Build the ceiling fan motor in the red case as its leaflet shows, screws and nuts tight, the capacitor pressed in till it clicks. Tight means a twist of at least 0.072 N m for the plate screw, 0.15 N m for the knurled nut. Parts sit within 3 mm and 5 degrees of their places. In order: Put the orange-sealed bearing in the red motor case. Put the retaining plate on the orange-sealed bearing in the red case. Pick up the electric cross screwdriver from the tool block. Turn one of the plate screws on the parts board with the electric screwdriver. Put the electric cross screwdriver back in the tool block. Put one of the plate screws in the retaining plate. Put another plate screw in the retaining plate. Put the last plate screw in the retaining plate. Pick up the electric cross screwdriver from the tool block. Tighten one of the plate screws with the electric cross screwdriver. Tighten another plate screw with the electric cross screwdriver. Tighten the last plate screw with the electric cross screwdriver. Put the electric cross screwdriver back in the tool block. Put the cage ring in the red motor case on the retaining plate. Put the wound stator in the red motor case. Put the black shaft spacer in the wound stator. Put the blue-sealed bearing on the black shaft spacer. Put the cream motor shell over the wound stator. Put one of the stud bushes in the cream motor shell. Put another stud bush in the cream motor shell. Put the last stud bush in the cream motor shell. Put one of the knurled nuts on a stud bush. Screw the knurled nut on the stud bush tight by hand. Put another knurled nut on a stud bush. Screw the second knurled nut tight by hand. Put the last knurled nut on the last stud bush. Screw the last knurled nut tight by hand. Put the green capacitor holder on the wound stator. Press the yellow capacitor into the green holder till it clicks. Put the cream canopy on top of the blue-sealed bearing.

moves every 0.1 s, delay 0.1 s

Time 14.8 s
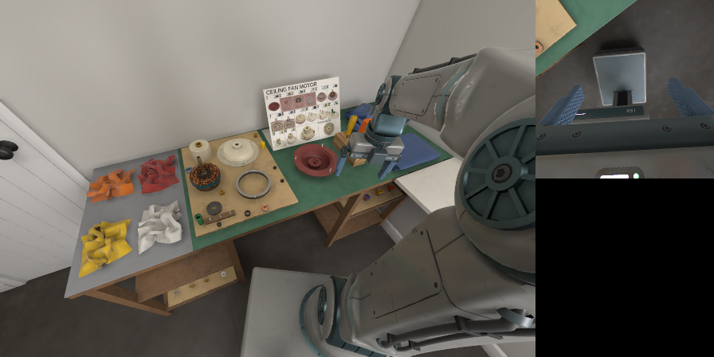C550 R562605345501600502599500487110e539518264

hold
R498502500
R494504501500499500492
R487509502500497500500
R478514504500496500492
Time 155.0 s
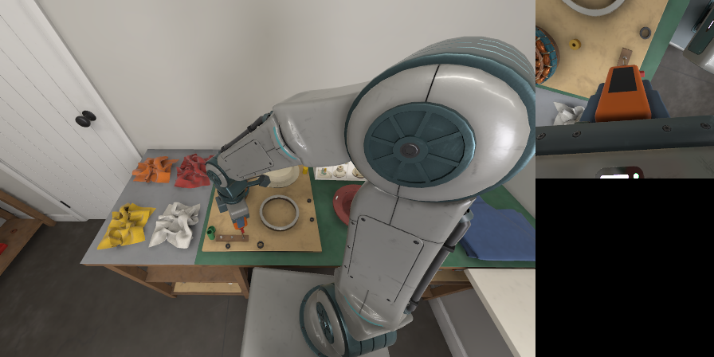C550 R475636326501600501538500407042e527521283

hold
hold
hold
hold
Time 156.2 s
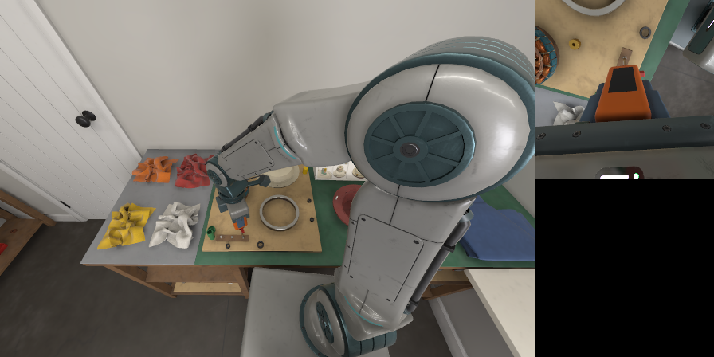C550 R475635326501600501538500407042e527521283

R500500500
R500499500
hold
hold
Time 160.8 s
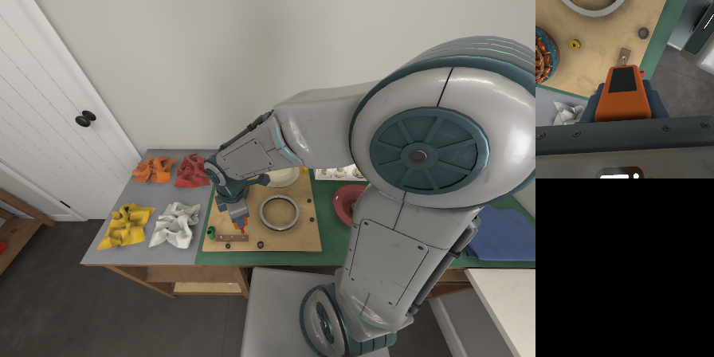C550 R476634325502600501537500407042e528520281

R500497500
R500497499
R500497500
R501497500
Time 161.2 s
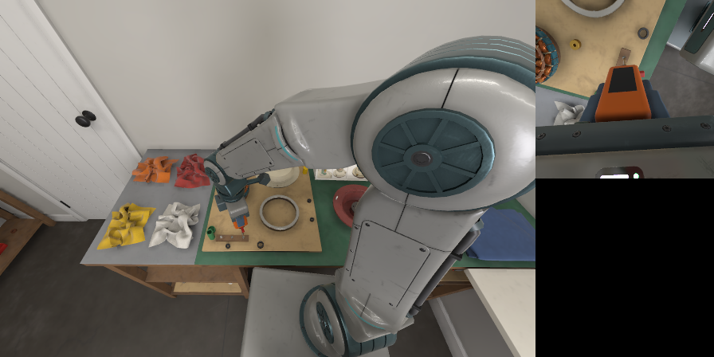C550 R476633325502600501537500407042e528520280

R501497500
R501497500
R501497500
R501497500
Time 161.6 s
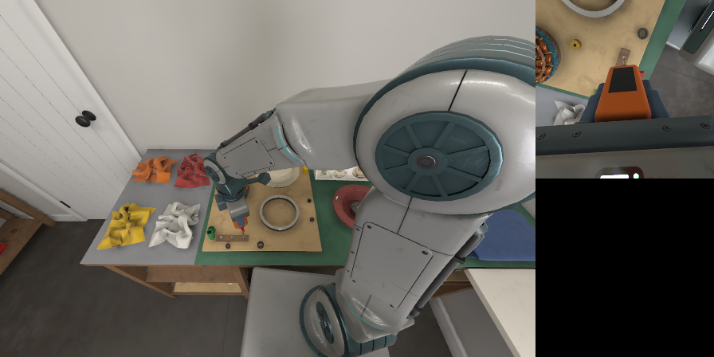C550 R476632325502600501537500407042e528520280

R499497501499500499500
R499497501
R500497501
hold
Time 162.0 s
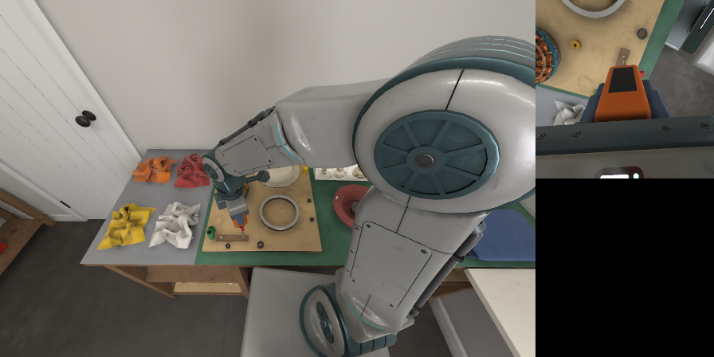C550 R476631325503600500537499407042e528520280

R501497499
R500497500
R500497500
hold
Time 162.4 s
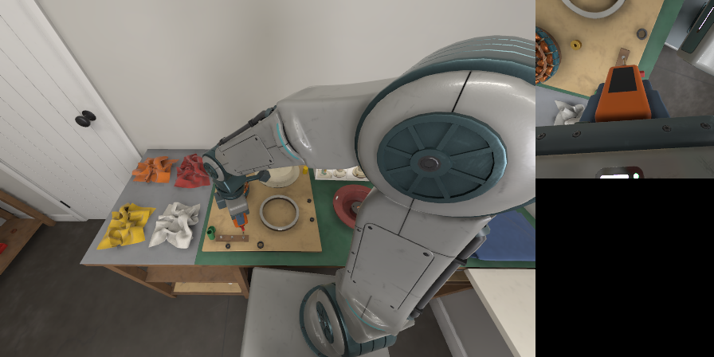C550 R476630325503600500537499407042e528520279

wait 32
R500498500
R500497500
R500495500
R500495500
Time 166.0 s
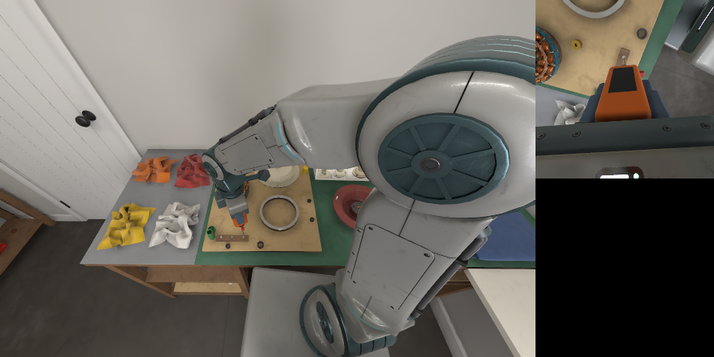C550 R476630325503600500537499407042e528520279

R500495499
R500495499
R500495500
R500495500
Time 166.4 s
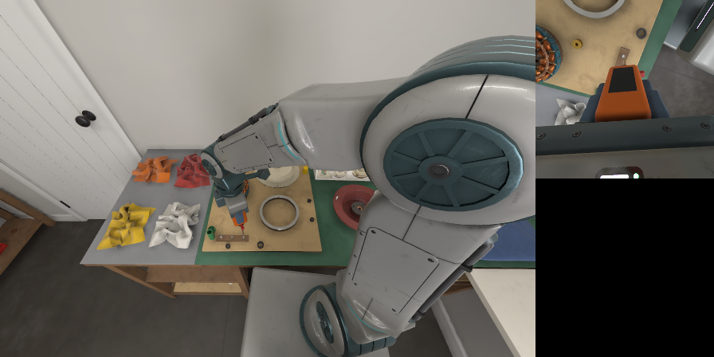C550 R476628325503600500537499407042e529519278

R500495500
R500495499
R501495500
R501495500
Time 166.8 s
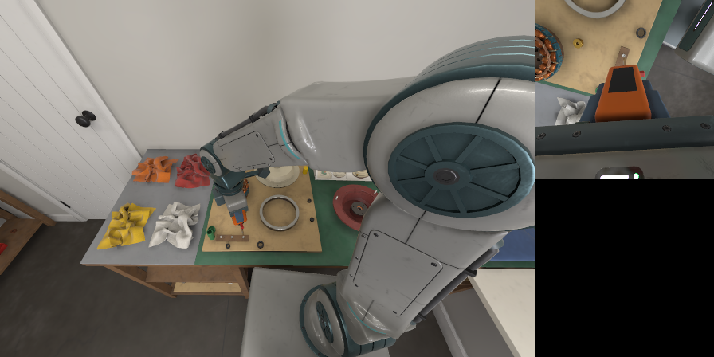C550 R476626325503600500537499407042e529519277

R500495500
hold
hold
hold
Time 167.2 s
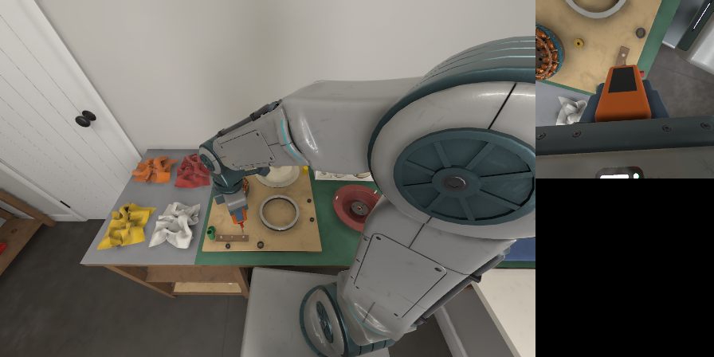C550 R476625325503600500537499407042e529519275

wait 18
R500501500500499500500
R500504501500498500500
R500509501500497501500
R499512502500495501500
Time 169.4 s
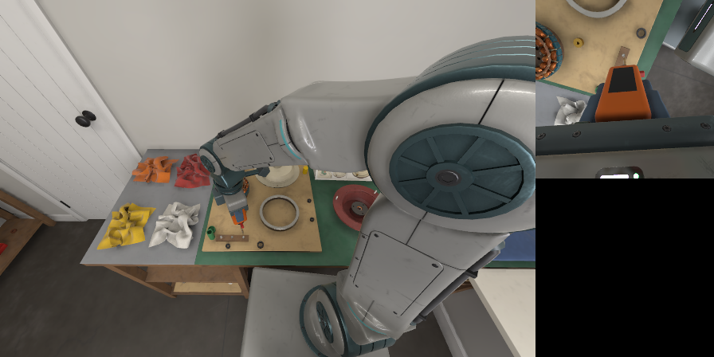C550 R476627325503600500539499408042e529519276

R501515500501496501500
R501515499
R500511500500499500500
R500506501
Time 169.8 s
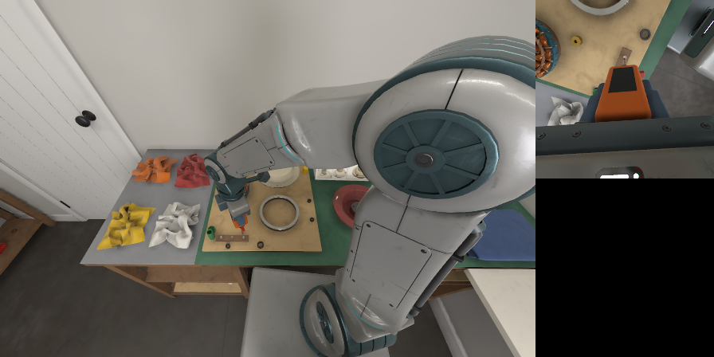C550 R476633326502600501543500410042e528520280

hold
R501500499
hold
hold
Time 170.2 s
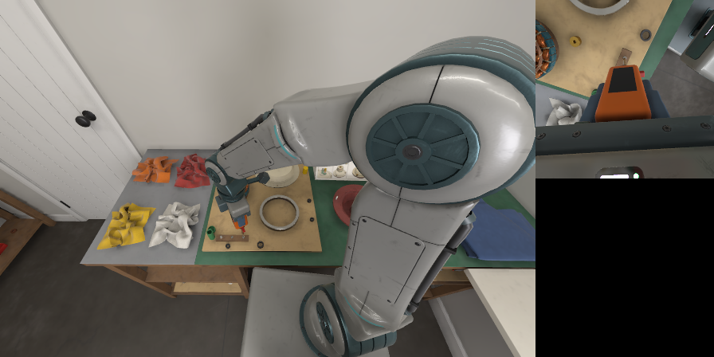C550 R476634326502600500544499410042e528520282

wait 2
R499499500
hold
R499500500
hold
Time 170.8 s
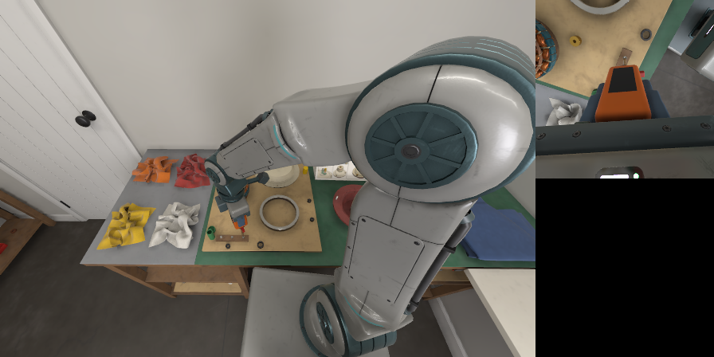C550 R475634326502600500544499410042e527520282

R500500500
hold
hold
R500500500
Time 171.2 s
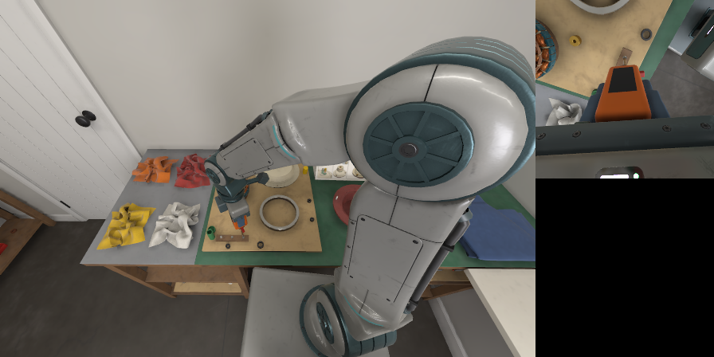C550 R475635326502600500544499410042e527521283

R500500499
hold
R500499500
R500500500
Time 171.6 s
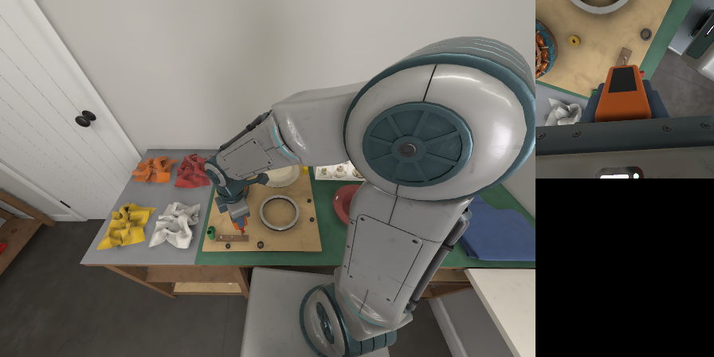C550 R475635326502600500544499410042e527521283

hold
R501500500
R501500500
hold
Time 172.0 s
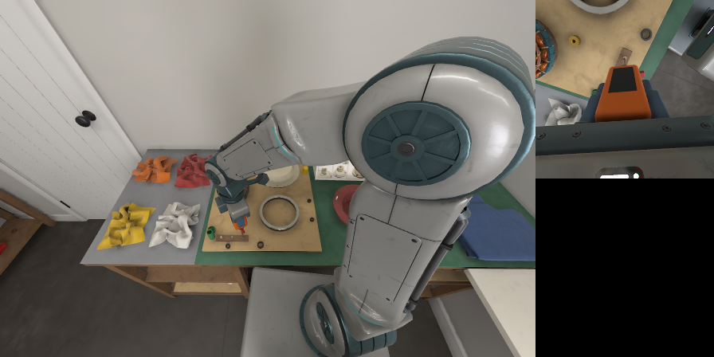C550 R475635326502600500544499410042e527521283

R500499500
hold
hold
hold
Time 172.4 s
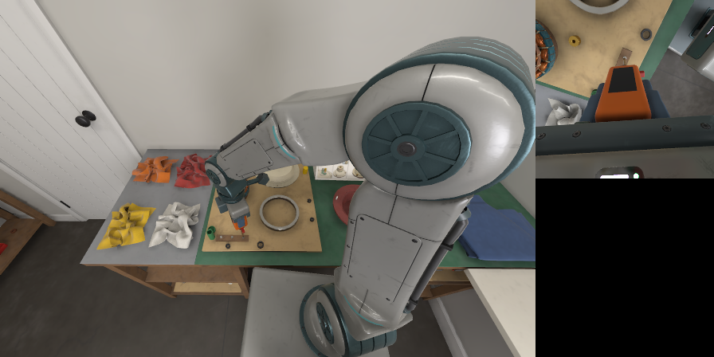C550 R475635326502600500544499410042e527521283

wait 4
R499499500
hold
hold
hold
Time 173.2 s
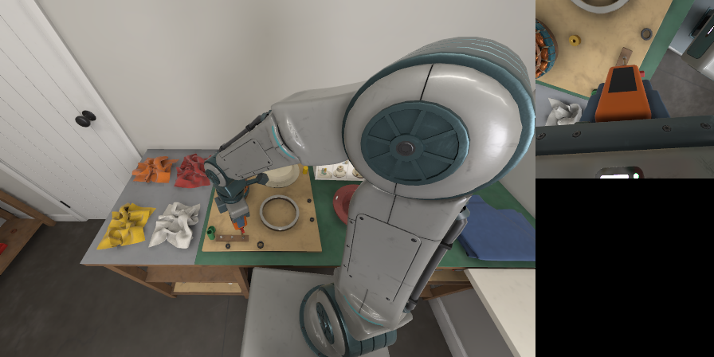C550 R475635326502600500544499410042e527521283

hold
R500500500
hold
hold
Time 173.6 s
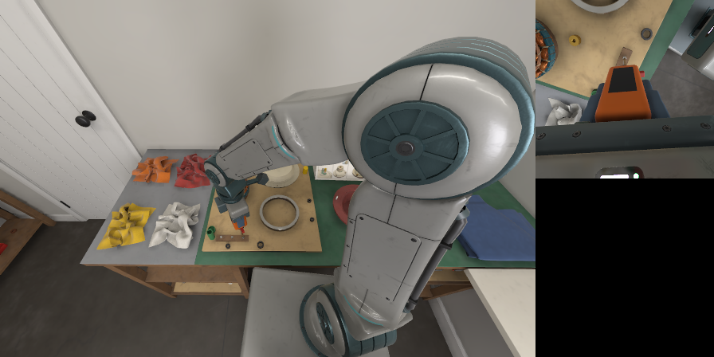C550 R475635326502600500544499410042e527521284

hold
hold
R500499500
hold
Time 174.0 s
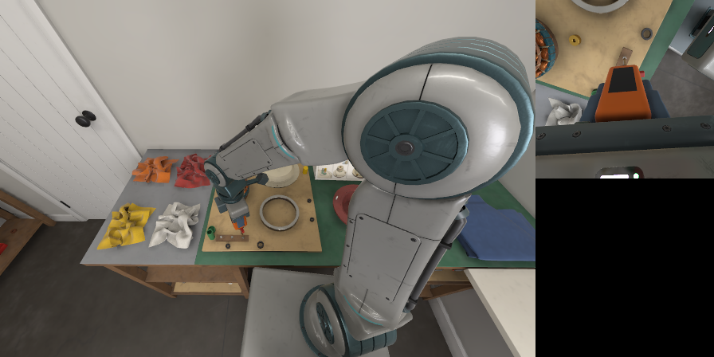C550 R475635326502600500544499410042e527521284

R500498500
R500497500
R500496500
hold
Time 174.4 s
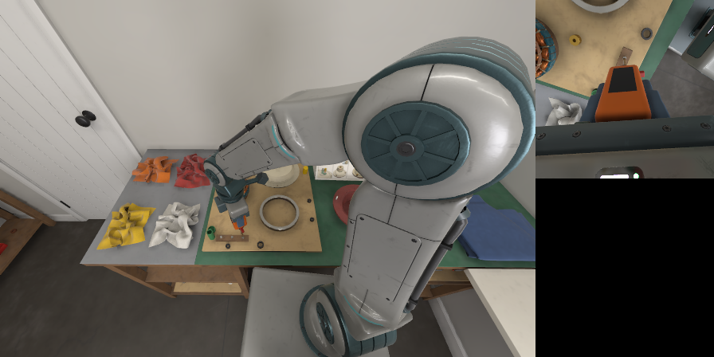C550 R475635326502600500544499410042e527521283

R500497499
R500497500
R500497500
R500497501
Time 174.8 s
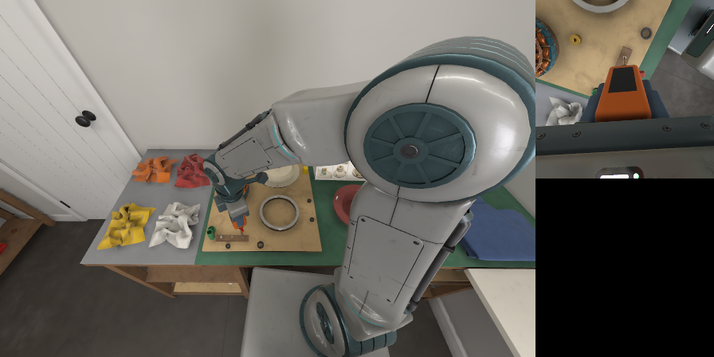C550 R475634326502600500544499410042e527521283

R500497500
R501497500
R501496500
R500495500
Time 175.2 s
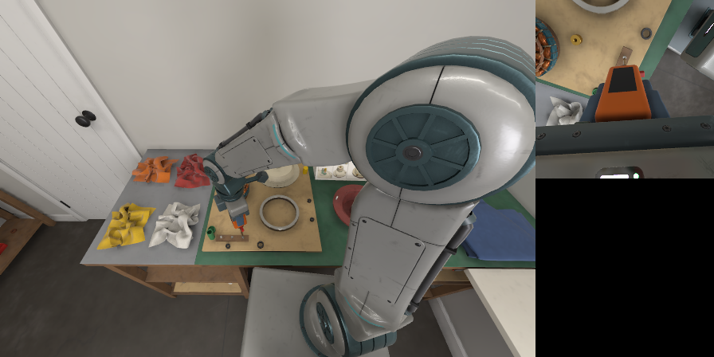C550 R475633326502600500544499410042e527520282

R500495499
R500496499
R501496499
R500495500
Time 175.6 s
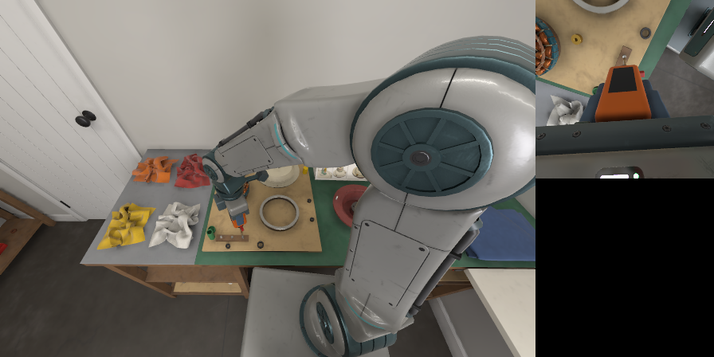C550 R475632326502600500544499410042e528520281

hold
hold
hold
R500501500500503500500
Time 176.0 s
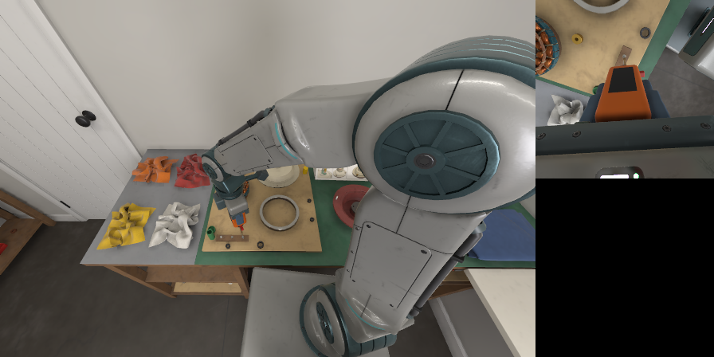C550 R475631326502600500544499410042e528520280

R500503500500505500500
R500505500500504500500
R500505500
R500504500
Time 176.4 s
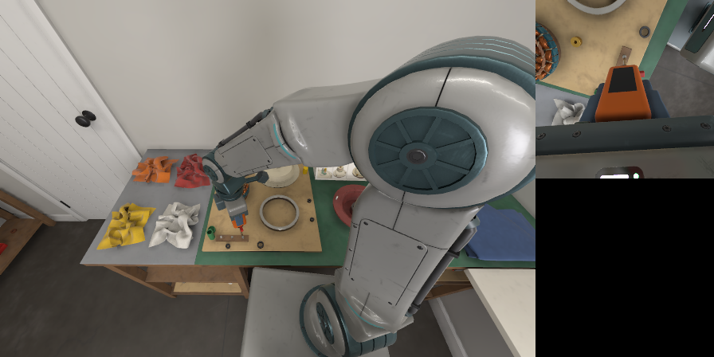C550 R475633326502600500539499408042e528520281

R499503500
R499502500
hold
R500500500
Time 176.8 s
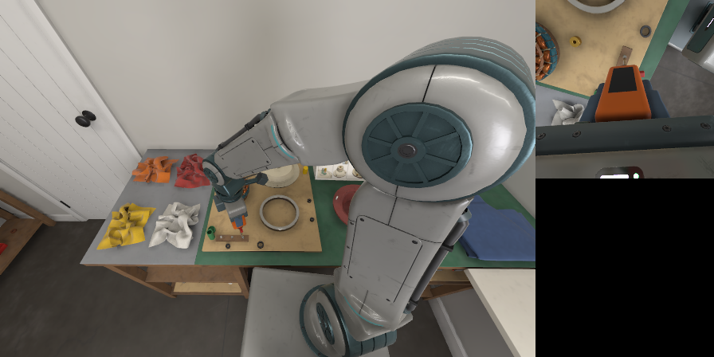C550 R474634326502600500539499408042e527521283

R500501500
R501501500
R502501500
hold
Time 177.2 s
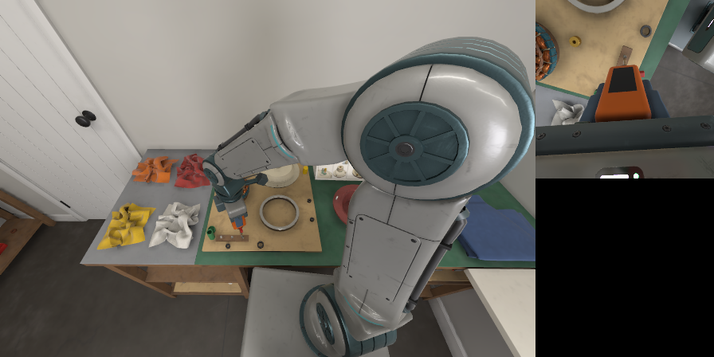C550 R474635326502600500539499408042e527521283

R501502500
hold
R501503500
hold
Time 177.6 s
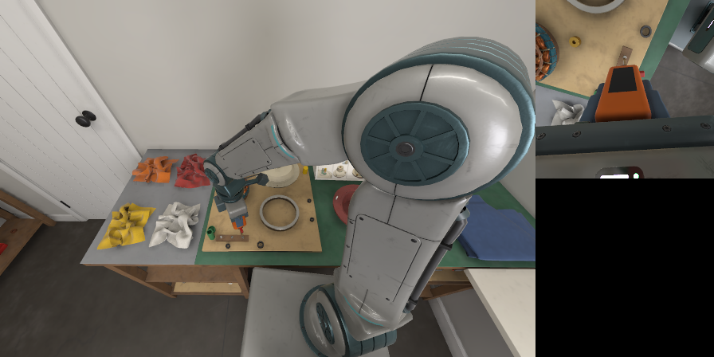C550 R475635326502600500539499408042e527521283

hold
hold
hold
hold
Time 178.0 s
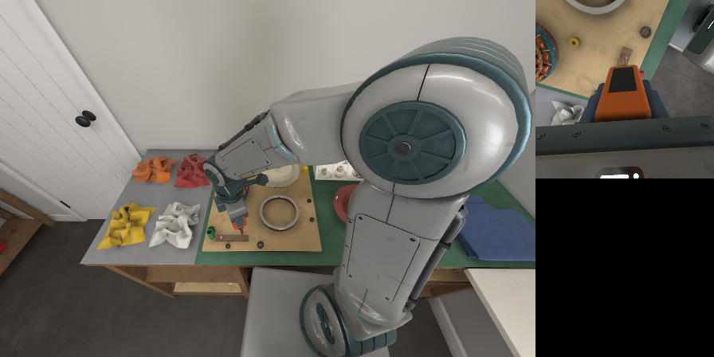C550 R475635326502600500539499408042e527521284

hold
hold
hold
R500500500
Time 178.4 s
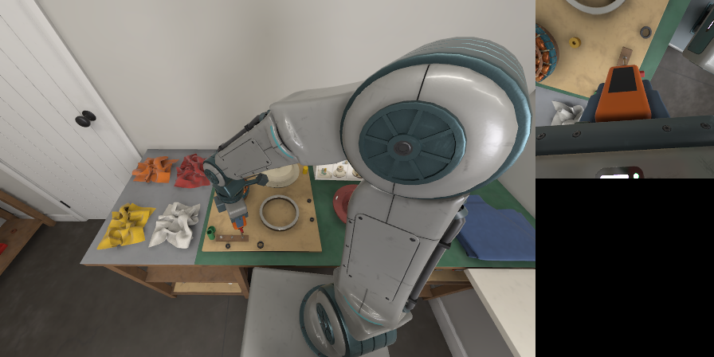C550 R475635326502600500539499408042e527521284

hold
hold
hold
hold
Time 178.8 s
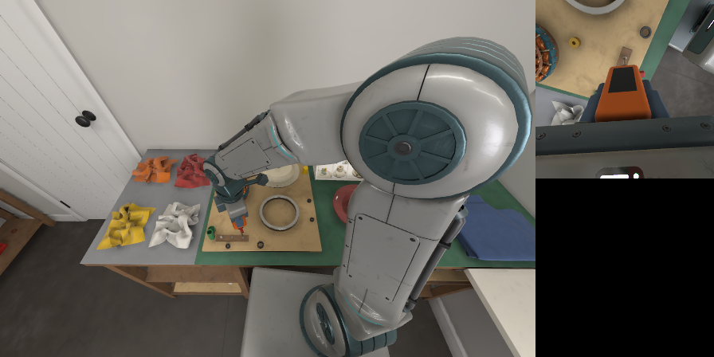C550 R475635326502600500539499408042e527521284

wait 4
R500501500
hold
hold
hold
R500500500
hold
hold
R500501500
hold
R501502499
hold
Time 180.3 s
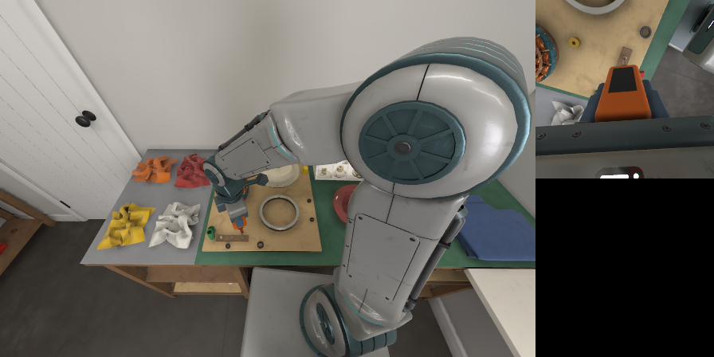C550 R475635326502600500539499408042e527521284

R501503499
hold
hold
hold
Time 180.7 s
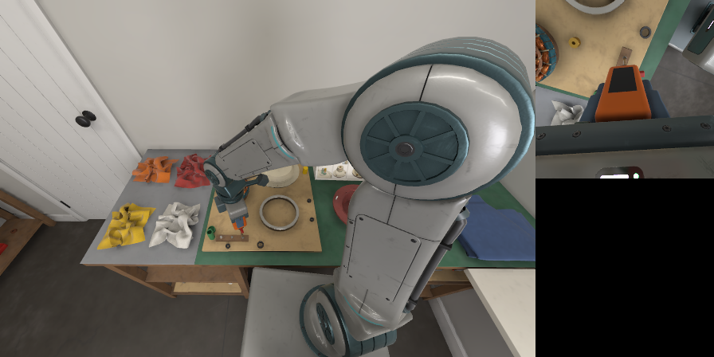C550 R475635326502600501539500408042e527521283

hold
hold
hold
hold
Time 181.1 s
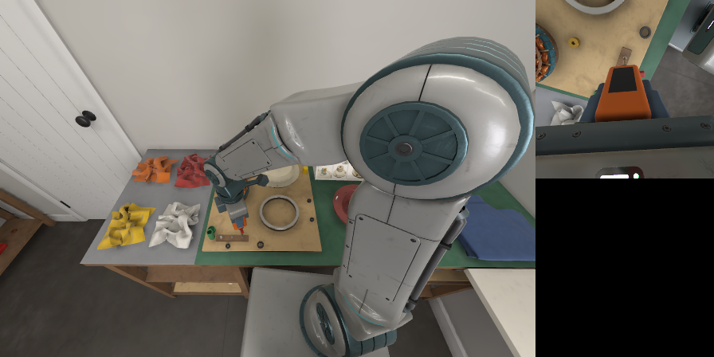C550 R475635326502600500539500408042e527521283

hold
hold
hold
hold
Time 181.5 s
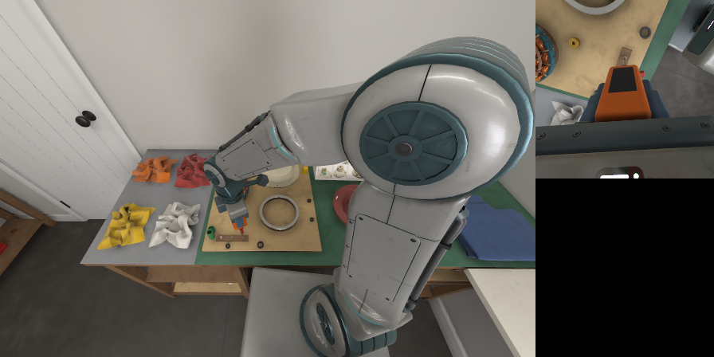C550 R475636326502600500539500408042e527521283

hold
hold
hold
hold
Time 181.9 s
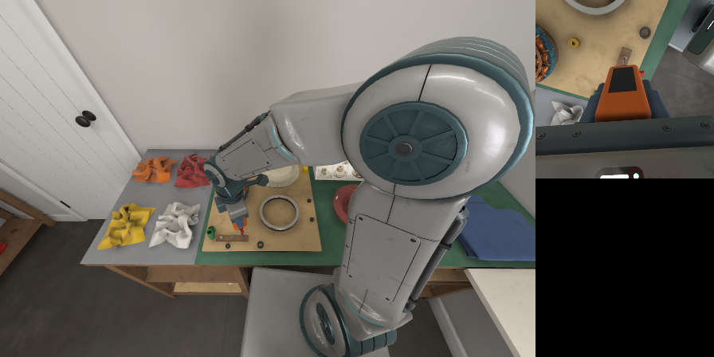C550 R475635326502600500539499408042e527521283

hold
hold
hold
hold
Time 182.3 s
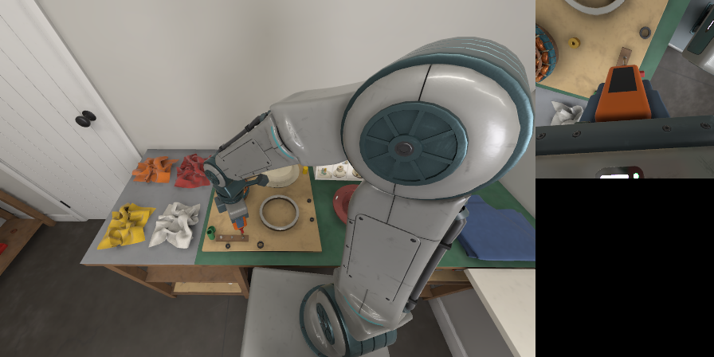C550 R475636326502600500539499408042e527521283

hold
hold
hold
hold
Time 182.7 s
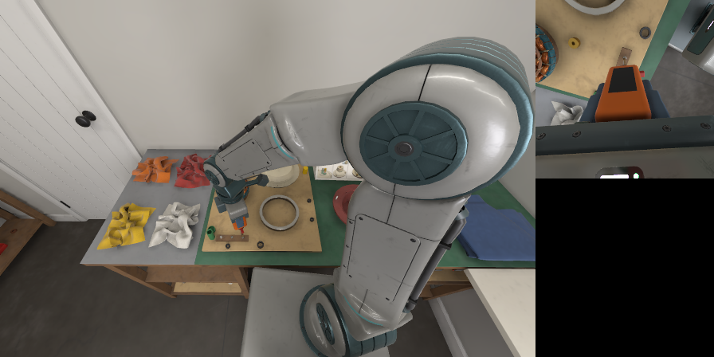C550 R475635326502600500539499408042e527521284

hold
hold
hold
hold
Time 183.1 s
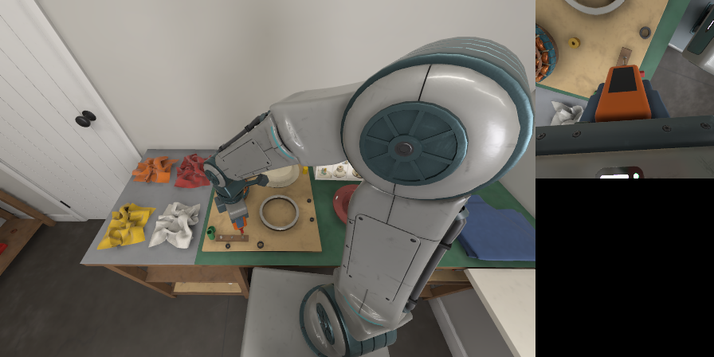C550 R475635326502600500539500408042e527521283

hold
hold
hold
hold
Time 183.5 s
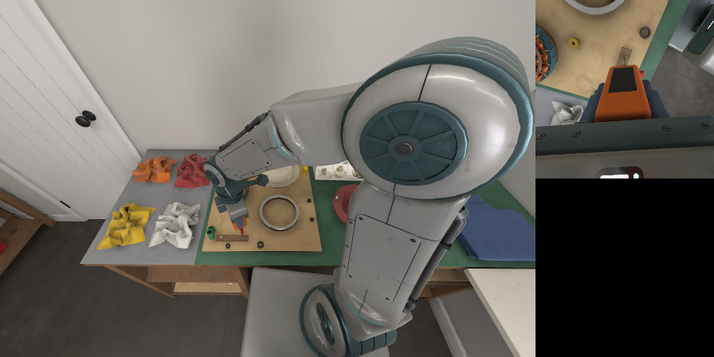C550 R475636326502600500539499408042e527521283

hold
hold
hold
hold
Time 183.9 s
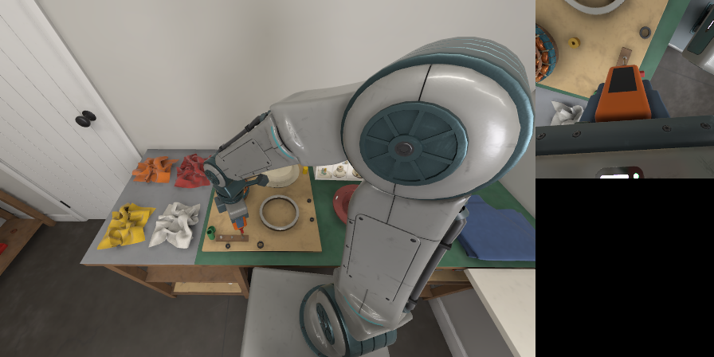C550 R475635326502600500539500408042e527521283

hold
hold
hold
hold
